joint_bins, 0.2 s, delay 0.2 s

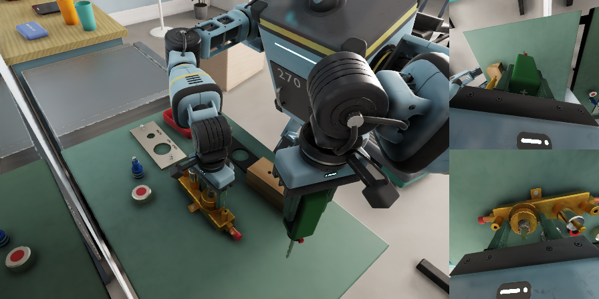R joints 114 -3 -98 71 -88 82 71, 501 77 909, 0 -1 -100, 5 -100 1, 60. L joints 143 53 -100 93 109 -103 109, 499 327 1137, -1 0 -100, 93 -37 -1, 42. Torso joints 431. Base. Camera 767 456 1517, -45 -56 -69, -79 61 2

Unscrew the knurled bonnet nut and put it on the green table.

128 129 127 129 129 126 217 139 128 128 128 128 128 128 128 69 128 128 128 128
